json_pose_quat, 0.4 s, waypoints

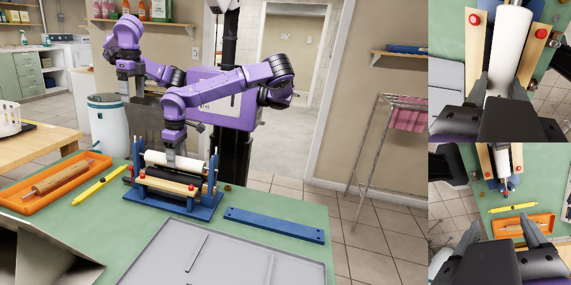R 465 -195 353, 0 0 -100, 100 6 0, 75. L 486 -20 157, 0 0 -100, -100 -5 0, 44. Base. Camera 1193 381 586, -86 -32 -40, -37 93 6
{"right": {"position": [0.465, -0.195, 0.353], "rotation": [0.000, -0.686, -0.728, 0.000], "gripper": 0.075}, "left": {"position": [0.486, -0.020, 0.157], "rotation": [0.001, 0.725, -0.689, 0.000], "gripper": 0.044}, "base": [0.000, 0.000, 0.000]}

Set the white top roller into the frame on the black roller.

{"right": {"position": [0.464, -0.195, 0.353]}, "left": {"position": [0.485, -0.020, 0.136], "rotation": [0.000, 0.725, -0.689, 0.000], "gripper": 0.035}}
